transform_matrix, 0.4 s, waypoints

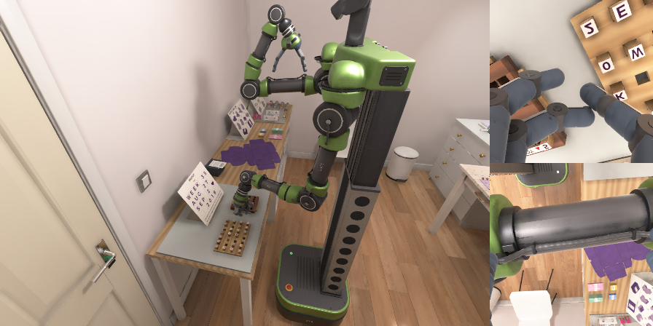R 266 -213 1587, 0 0 -100, 100 0 0, 126, tips 0 -75 146, 12 74 147, -12 74 147. L 454 100 880, -4 -10 -99, 58 81 -10, 1, tips 0 16 145, 12 -14 146, -12 12 128. Base. Camera 211 986 1831, 20 -81 -56, -98 -22 -3
right matrix: 0.000 1.000 -0.002 0.266 1.000 0.000 0.001 -0.213 0.001 -0.002 -1.000 1.587; gripper: 0.126; thumb: 0.000 -0.075 0.146; index: 0.012 0.074 0.147; middle: -0.012 0.074 0.147
left matrix: -0.815 0.578 -0.038 0.454 0.578 0.810 -0.101 0.100 -0.027 -0.105 -0.994 0.880; gripper: 0.001; thumb: 0.000 0.016 0.145; index: 0.012 -0.014 0.146; middle: -0.012 0.012 0.128
base: 0.000 0.000 0.000

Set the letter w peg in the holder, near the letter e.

right matrix: 0.000 1.000 -0.001 0.266 1.000 0.000 0.000 -0.213 0.000 -0.001 -1.000 1.587
left matrix: -0.457 0.888 -0.055 0.463 0.889 0.457 -0.012 0.152 0.015 -0.055 -0.998 0.864; index: 0.012 -0.014 0.147
